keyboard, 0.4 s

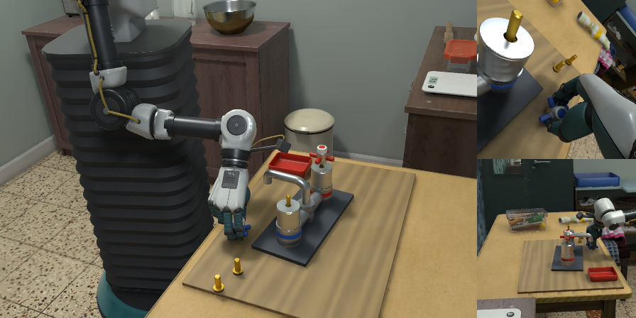R -43 656 829, 0 100 0, -27 0 -96, 18, tips 15 30 124, 24 63 125, 7 63 125, -11 43 56, -22 41 51. Base. Camera 682, -3 50 87, 100 7 0

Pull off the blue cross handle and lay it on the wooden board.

> r5 s1 z19 thumb 0 -17 1 index 0 15 1 middle 0 15 1 ring 0 -1 2
